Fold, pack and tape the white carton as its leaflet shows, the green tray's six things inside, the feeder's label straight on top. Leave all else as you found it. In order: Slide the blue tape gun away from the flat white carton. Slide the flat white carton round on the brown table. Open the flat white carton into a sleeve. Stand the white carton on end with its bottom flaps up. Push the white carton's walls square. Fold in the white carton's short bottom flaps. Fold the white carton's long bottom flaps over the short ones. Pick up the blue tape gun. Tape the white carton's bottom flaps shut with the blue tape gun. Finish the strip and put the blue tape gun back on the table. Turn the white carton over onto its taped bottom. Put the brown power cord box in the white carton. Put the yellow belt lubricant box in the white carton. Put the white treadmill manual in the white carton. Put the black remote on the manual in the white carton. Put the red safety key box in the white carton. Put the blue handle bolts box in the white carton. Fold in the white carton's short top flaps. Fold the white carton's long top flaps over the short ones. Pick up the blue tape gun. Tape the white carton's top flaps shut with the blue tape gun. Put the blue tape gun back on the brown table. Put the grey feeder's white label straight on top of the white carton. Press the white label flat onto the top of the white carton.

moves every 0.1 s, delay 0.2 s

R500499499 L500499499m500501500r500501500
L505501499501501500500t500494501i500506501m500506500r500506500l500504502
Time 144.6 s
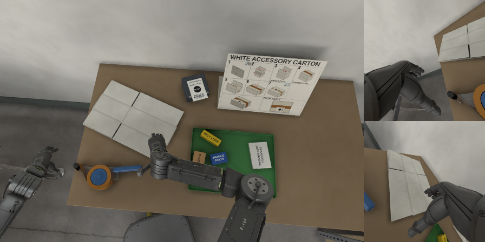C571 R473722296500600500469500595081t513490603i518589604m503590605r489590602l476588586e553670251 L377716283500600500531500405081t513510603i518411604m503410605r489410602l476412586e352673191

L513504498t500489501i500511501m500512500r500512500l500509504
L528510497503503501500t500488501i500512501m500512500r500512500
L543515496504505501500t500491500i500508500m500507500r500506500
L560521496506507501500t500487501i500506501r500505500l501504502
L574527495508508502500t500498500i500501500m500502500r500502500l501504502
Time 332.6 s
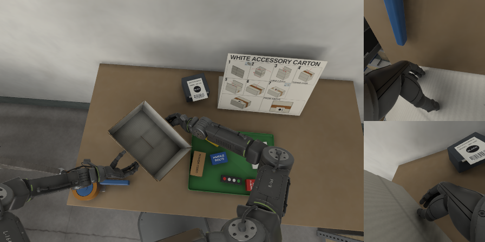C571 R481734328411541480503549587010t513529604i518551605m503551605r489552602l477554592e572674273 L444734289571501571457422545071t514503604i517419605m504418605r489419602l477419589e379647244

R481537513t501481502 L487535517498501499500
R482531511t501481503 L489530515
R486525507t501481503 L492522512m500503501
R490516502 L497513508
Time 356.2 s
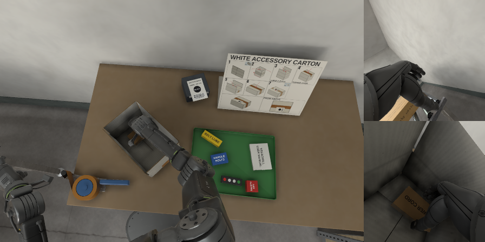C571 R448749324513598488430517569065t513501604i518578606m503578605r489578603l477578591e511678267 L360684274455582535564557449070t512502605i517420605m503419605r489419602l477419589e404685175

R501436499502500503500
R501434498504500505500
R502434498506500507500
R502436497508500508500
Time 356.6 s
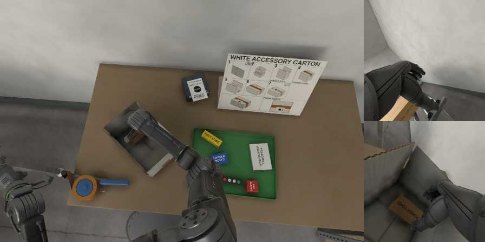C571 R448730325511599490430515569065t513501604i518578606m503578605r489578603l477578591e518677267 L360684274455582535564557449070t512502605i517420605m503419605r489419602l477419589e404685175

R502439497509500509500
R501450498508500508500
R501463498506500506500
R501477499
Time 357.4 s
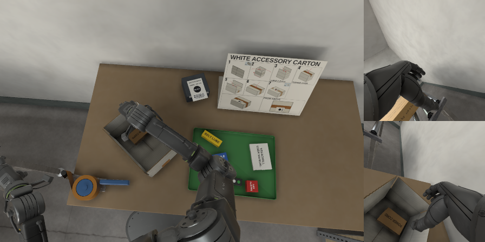C571 R448704324498600502429497570065t513501604i518578606m503578605r489578603l477578591e527676267 L360684274455582535564557449070t512502605i517420605m503419605r489419602l477419589e404685175

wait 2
R510501498503504502500t500503500i500498500m500497500r500498500l500497501
R522502497506509504500t500506500i500496500m500495500r500496500l500496501
R543506495511518508500i500496500m500495500
R560508493516527510500i500496500m500496500r500496500
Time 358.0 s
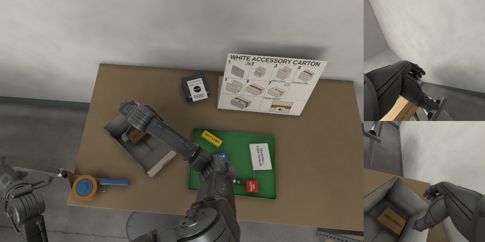C571 R450704324497600504430496572062t513502604i518577606m503577605r489577603l477576591e528676267 L359684275455582535564557449070t512502605i517420605m503419605r489419602l477419589e404685175

R575510491519534511500t500505500i500498500m500499500
R583510490519538511500t501515499i499493500m500496500
R587508490516539507500t500503500i500499500m500499500
R588506491511540504500t500497500
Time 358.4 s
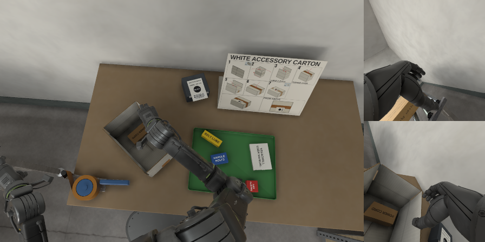C571 R467706323490597521455477586052t513508604i518573606m503573605r489573603l478571593e539679250 L360684274455582536564557449070t512502605i517420605m503419605r489419602l477419589e404685175

R588507492505541501500
R586510493500540500500i500501500
R580522494495538500500
R573535495490534501500e487503485
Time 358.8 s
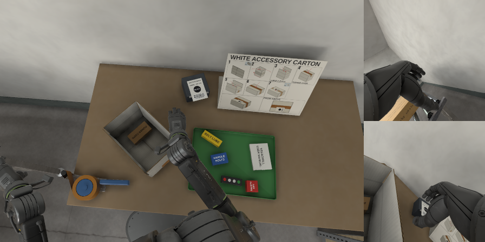C571 R494708321496594534495465594050t513509604i518572606m503571605r489573603l478571593e542680225 L360684274455582536564557449070t512502605i517420605m503419605r489419602l477419589e404685175

R566550496485531503500e492503499
R561560498483528505500e494504510
R556564498482526506500e494505517
R551563498482524507500e493505521
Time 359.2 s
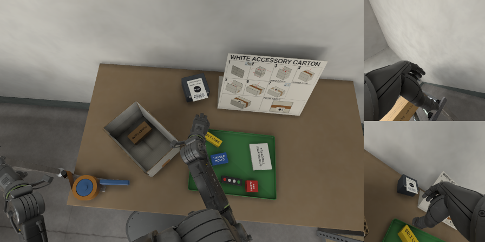C571 R517719320505597523530476592051t513508604i518572606m503571605r489573603l478571593e538681218 L360684274455582536564557449070t512502605i517420605m503419605r489419602l477419589e404685175

R541552498485520506500e494504521
R531539498489515504500
R519523498493509502500
R510511498
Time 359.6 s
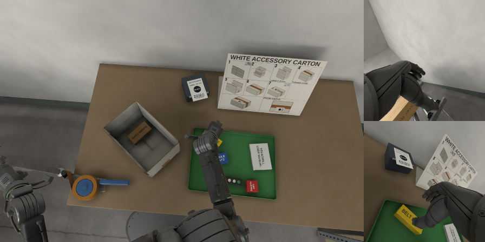C571 R532738319501600505552495585051t513508604i518572606m503571605r489573603l478571593e536682223 L360684275455582535564557449070t512502605i517420605m503419605r489419602l477419589e404685175

hold
hold
hold
R500506498
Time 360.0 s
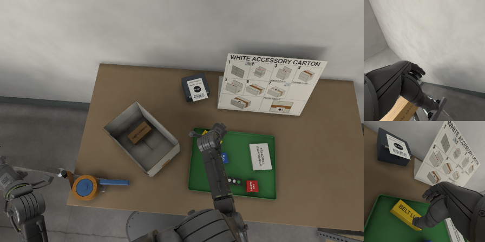C571 R536743319500600500557500582051t513508604i518572606m503571605r489573603l478571593e536682226 L360684274455582535564557449070t512502605i517420605m503419605r489419602l477419589e404685175

R500514498
R499526497
R499534496
R499537496
R499534496500499500500
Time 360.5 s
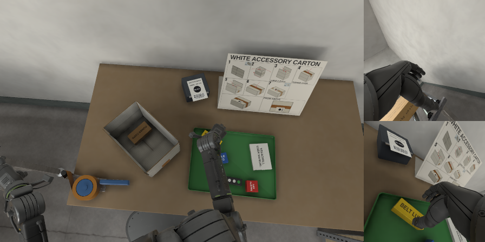C571 R536746319500600500557500582051t513508604i518572606m503571605r489573603l478571593e535683227 L360684274455582535564557449070t512502605i517420605m503419605r489419602l477419589e404685175

R500526498
R500518498
R500510499
hold
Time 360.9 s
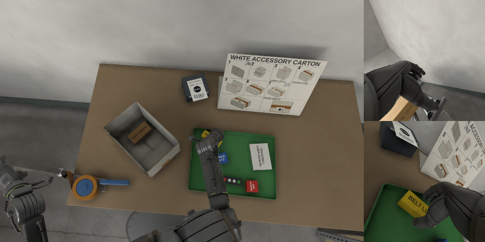C571 R536757318500600500557500582051t513508604i518572606m503571605r489573603l478571593e532684229 L360684275455582535564557449070t512502605i517420605m503419605r489419602l477419589e404685175

hold
hold
hold
Rt500506500i500495500m500495500r500495500l499499499
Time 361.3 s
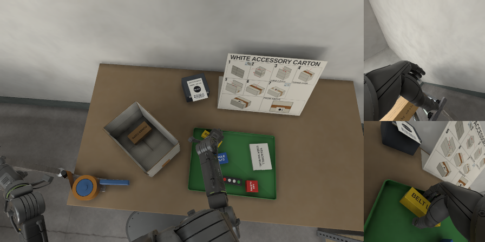C571 R536760318500600500557500582051t513508604i518572606m503571605r489573603l478571593e531684230 L360684274455582535564557449070t512502605i517420605m503419605r489419602l477419589e404685175

Rt500512500i500489500m500489500r500489500l499493499
Rt500512500i500489500m500488500r500488500l499493499
Rt500511500i500488500m500488500r500488500
Rt500503499i500497499m500499500r500494500l500495499
Rt501517495i500491497m500497498r500496500l500495500
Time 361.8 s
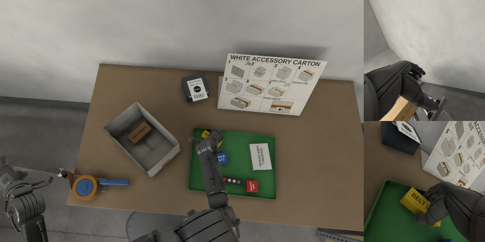C571 R536760318500600500557500582031t513518604i518562606m503561605r489562603l477564592e531684230 L360684274455582535564557449070t512502605i517420605m503419605r489419602l477419589e404685175

Rt503534486i499484495m500494497r500495498l500495500
Rt505541480i499478493m500489496r501493498
Rt504538481i499478493r501492498
Rt503538480i500474491m501487496r501493498l500497500
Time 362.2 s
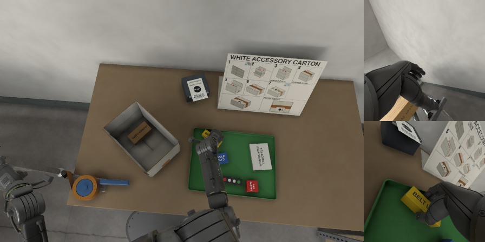C571 R536760318500600500557500582026t514522604i517561605m503560604r489558602l477559592e531684230 L360684275455582535564557449070t512502605i517420605m503419605r489419602l477419589e404685175

hold
hold
Rl500497499
Rt501538480i497476491m500489496
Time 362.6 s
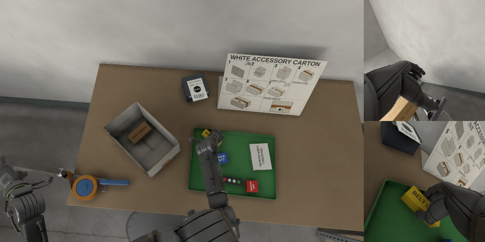C571 R536760318500600500557500582025t515522604i520560605m504559605r490558602l477557592e531684230 L360684274455582535564557449070t512502605i517420605m503419605r489419602l477419589e404685175

Rt500536482i497478492
R500495499t500534484i497479493m500490497r500495499
R500488499t499533485i498480493m500491497l501499500
R500475499
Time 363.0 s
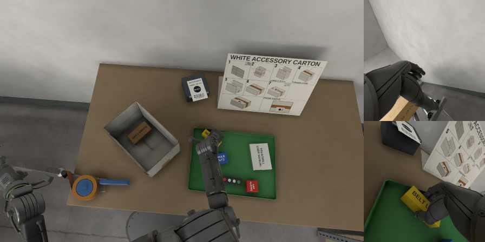C571 R536760318500600500557500582025t515521604i519560605m504559605r490557602l477556591e531684230 L360684274455582535564557449070t512502605i517420605m503419605r489419602l477419589e404685175

R499460499501500500500t499532486e513496487
R494446499504497498500i499480494l501499500
R486436498508494496500
R476429498514489493500e514492474
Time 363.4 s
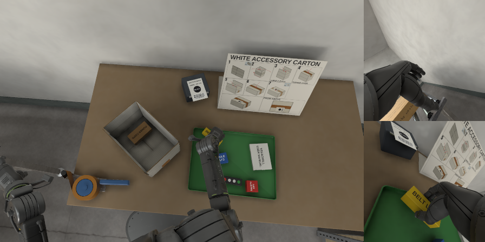C571 R535752318501600501556499583025t515521604i517560605m503559605r489557602l477556592e532684228 L360684275455582535564557449070t512502605i517420605m503419605r489419602l477419589e404685175

R466426498519486490500t498531486e518490474
R459425498523482489500e516490475
R455425497525480488500e510492476
R450431498524478489500e507493482
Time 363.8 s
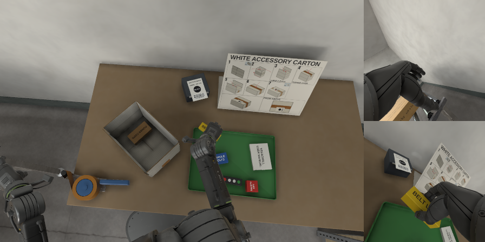C571 R528730318508598516546482587025t514521604i516560605m503559605r489557602l478556592e537681220 L360684274455582535564557449070t512502605i517420605m503419605r489419602l477419589e404685175

R444440499520475491500t500533485i501480493l500499500
R436454501514471494500
R427469503507466497500
R421481504500462498500e521497543
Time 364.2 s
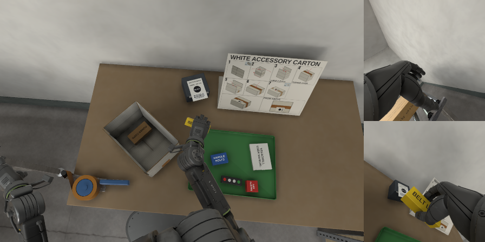C571 R513709319512590541521457588025t513521604i517559605m503559605r489557602l477557592e540679214 L360684274455582535564557449070t512502605i517420605m503419605r489419602l477419589e404685175

R416489506493460498500e520496562
R414495506487459497500e513495580
R413499507481459494500e500493592
R414501507478460492500t500534485r501494498e485490597 L500500499
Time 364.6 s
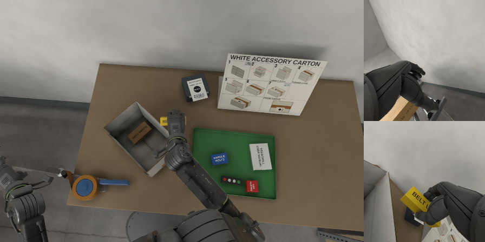C571 R488703321498590543485457589025t513521604i518559605m503559605r489558602l477557592e545678225 L360684274455582535564557449070t512502605i517420605m503419605r489419602l477419589e404685175

R417502507476461490500e469487595
R428502506478466490500
R443500505482472492500
R461499503487481495500
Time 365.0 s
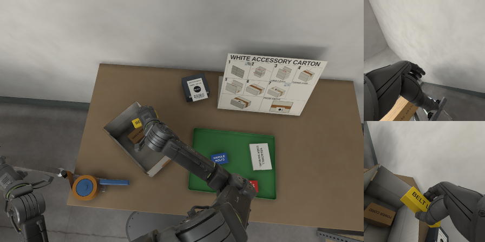C571 R460704323493598519446481582025t513521604i518559605m503559605r490558602l477557592e541677253 L360684275455582535564557449070t512502605i517420605m503419605r489419602l477419589e404685175

R478498501
hold
R497498499499498500500
hold
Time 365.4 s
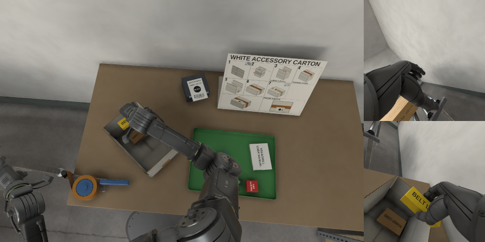C571 R448704324497600504430495571025t513521604i518559605m503559605r490558602l477557592e531674268 L360684274455582535564557449070t512502605i517420605m503419605r489419602l477419589e404685175

hold
hold
R500506500498500498500
R499513500495500495500
R499527500491499491500
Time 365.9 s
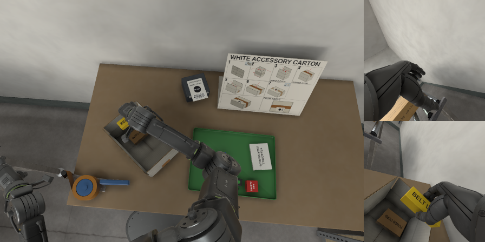C571 R448704324497600503429495570025t513521604i518559605m503559605r490558602l477557592e531673269 L360684274455582535564557449070t512502605i517420605m503419605r489419602l477419589e404685175

R498538500489499489500
R499550500489499489500
R499557500492500491500
R500562499495500494500
